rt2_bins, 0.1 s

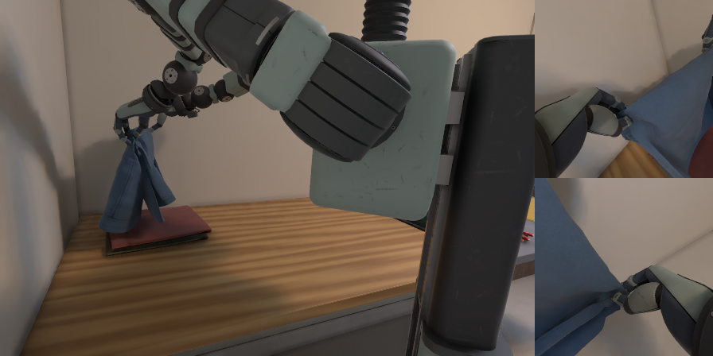R 722 -209 1072, 42 20 -88, 72 52 46, 0, tips 19 35 103, 18 49 107, 7 44 105, -10 39 103. L 594 -32 1075, 33 -27 -90, -86 -47 -18, 0, tips 11 -38 102, 19 -47 106, 4 -49 106, -10 -41 102. Base. Camera 23 536 1156, 36 -91 -22, -93 -38 5

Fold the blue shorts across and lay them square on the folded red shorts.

0 134 128 128 127 125 132 255 128 128 128 128 128 128 128 128 128 128 128 128 130 125 129 127 127 134 255 128 128 128 128 128 128 128 128 128 128 128 128 128 128 128
